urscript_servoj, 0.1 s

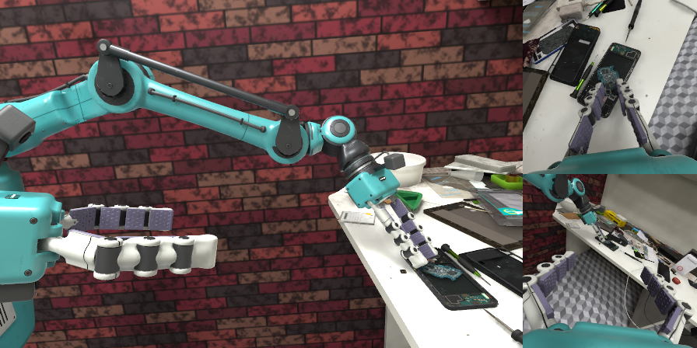R joints 22 19 160 68 52 95, 550 -188 199, 84 45 -29, 50 -85 14, 116. L joints -1 74 113 37 64 -60, 882 27 29, 43 -54 -72, -78 -62 0, 25. Torso joints 59. Camera 624 -467 332, -1 96 -28, 100 -1 -7
servoj([0.3878, 0.3264, 2.7881, 1.1948, 0.9110, 1.6632]) # right
rq_move(0) # right
servoj([-0.0165, 1.2939, 1.9698, 0.6390, 1.1165, -1.0393]) # left
rq_move(201) # left
set_torso([0.059])

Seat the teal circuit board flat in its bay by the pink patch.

servoj([0.3866, 0.3264, 2.7858, 1.1936, 0.9103, 1.6645]) # right
servoj([-0.0182, 1.3046, 1.9638, 0.6250, 1.1233, -1.0317]) # left
rq_move(222) # left
